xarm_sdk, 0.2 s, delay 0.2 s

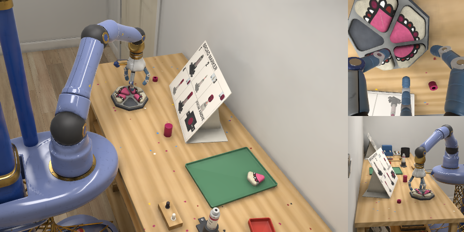R 445 445 62, 1 0 -100, 60 80 0, 80, tips 0 -43 147, 50 29 147, -38 22 147. Base. Camera -48 -884 1053, 37 68 -64, 91 -40 10
arm.set_servo_cartesian([444.9, 445.1, 61.9, 179.8, 0.3, 143.4])
arm.set_gripper_position(478)
arm.move_thumb(0.0, -42.6, 146.8)
arm.move_index(49.8, 29.0, 147.0)
arm.move_middle(-37.6, 22.0, 146.9)
base.move(0.0, 0.0, 0.0)

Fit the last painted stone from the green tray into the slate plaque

arm.set_servo_cartesian([452.3, 391.3, 137.1, 180.0, 0.0, 142.7])
arm.set_gripper_position(622)
arm.move_thumb(0.0, -57.4, 146.9)
arm.move_index(56.1, 32.0, 147.1)
arm.move_middle(-48.7, 28.6, 146.9)
